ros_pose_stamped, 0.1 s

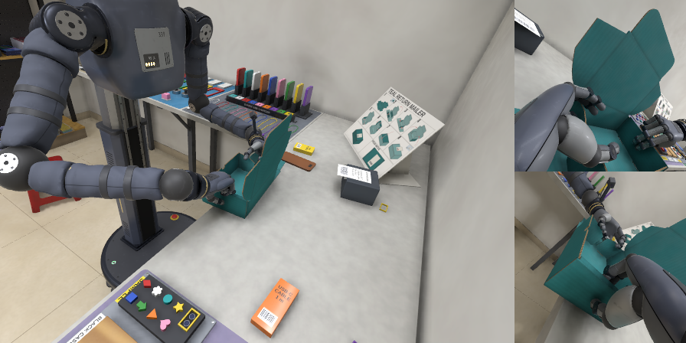R 465 -95 892, 18 35 -92, -9 94 34, 6, tips 15 38 122, 23 58 124, 7 59 124, -10 43 56, -22 41 51. L 447 108 925, 10 -99 -9, -99 -9 -15, 54, tips 19 -13 124, 24 -81 125, 7 -83 125, -9 -41 65, -22 -40 59. Base. Camera 818 -591 1414, -38 74 -56, 85 52 12
right_pose: {position: {x: 0.4649, y: -0.0953, z: 0.8922}, orientation: {x: -0.028, y: 0.979, z: 0.177, w: 0.095}}
right_gripper: {position: 0.0058}
right_thumb: {thumb_x: 0.0149, thumb_y: 0.0378, thumb_z: 0.1218}
right_index: {index_x: 0.0229, index_y: 0.0579, index_z: 0.1238}
right_middle: {middle_x: 0.0067, middle_y: 0.0593, middle_z: 0.1241}
right_ring: {ring_x: -0.0101, ring_y: 0.0433, ring_z: 0.0559}
right_little: {little_x: -0.0220, little_y: 0.0413, little_z: 0.0512}
left_pose: {position: {x: 0.4467, y: 0.1084, z: 0.9251}, orientation: {x: 0.511, y: -0.532, z: 0.534, w: 0.414}}
left_gripper: {position: 0.0537}
left_thumb: {thumb_x: 0.0188, thumb_y: -0.0132, thumb_z: 0.1241}
left_index: {index_x: 0.0236, index_y: -0.0814, index_z: 0.1252}
left_middle: {middle_x: 0.0067, middle_y: -0.0825, middle_z: 0.1255}
left_ring: {ring_x: -0.0095, ring_y: -0.0407, ring_z: 0.0648}
left_little: {little_x: -0.0217, little_y: -0.0396, little_z: 0.0589}
base: {forward: 0.0000, left: 0.0000, turn_left: 0.000}

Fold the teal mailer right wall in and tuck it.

right_pose: {position: {x: 0.4653, y: -0.0937, z: 0.8919}, orientation: {x: -0.039, y: 0.986, z: 0.126, w: 0.098}}
right_gripper: {position: 0.0097}
right_thumb: {thumb_x: 0.0149, thumb_y: 0.0370, thumb_z: 0.1218}
right_index: {index_x: 0.0229, index_y: 0.0606, index_z: 0.1238}
right_middle: {middle_x: 0.0066, middle_y: 0.0620, middle_z: 0.1240}
right_ring: {ring_x: -0.0103, ring_y: 0.0431, ring_z: 0.0557}
right_little: {little_x: -0.0216, little_y: 0.0413, little_z: 0.0514}
left_pose: {position: {x: 0.4455, y: 0.1080, z: 0.9241}, orientation: {x: 0.510, y: -0.532, z: 0.534, w: 0.414}}
left_gripper: {position: 0.0539}
left_thumb: {thumb_x: 0.0153, thumb_y: -0.0124, thumb_z: 0.1239}
left_index: {index_x: 0.0236, index_y: -0.0811, index_z: 0.1252}
left_middle: {middle_x: 0.0063, middle_y: -0.0822, middle_z: 0.1255}
left_little: {little_x: -0.0215, little_y: -0.0396, little_z: 0.0590}
